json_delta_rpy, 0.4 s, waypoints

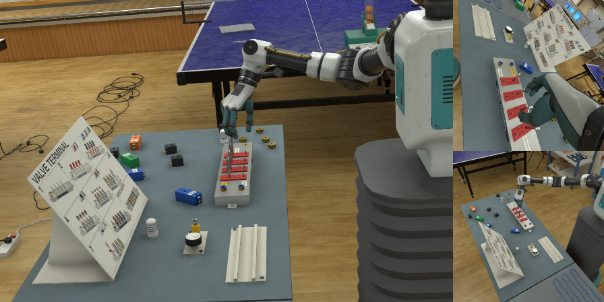R 436 -554 141, 0 0 -100, 68 73 0, 44, tips 16 17 124, 24 77 125, 6 76 125, -10 40 66, -21 39 59. Base. Camera 312 1275 795, 9 -93 -36, -99 -6 -9

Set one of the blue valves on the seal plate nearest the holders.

{"arm": {"position": {"x": 0.2, "y": -0.1, "z": -0.3}, "rotation": {"roll": 0.0, "pitch": 0.0, "yaw": -0.1}, "thumb": {"thumb_x": -0.3, "thumb_y": -0.6, "thumb_z": -0.1}, "index": {"index_x": 0.0, "index_y": 0.1, "index_z": 0.0}, "middle": {"middle_x": 0.0, "middle_y": 0.3, "middle_z": 0.5}, "ring": {"ring_x": -0.1, "ring_y": 0.0, "ring_z": -0.4}, "little": {"little_x": 0.1, "little_y": 0.5, "little_z": -0.8}}, "base": {"forward": -4.9, "left": -11.2, "turn_left": 1.1}}
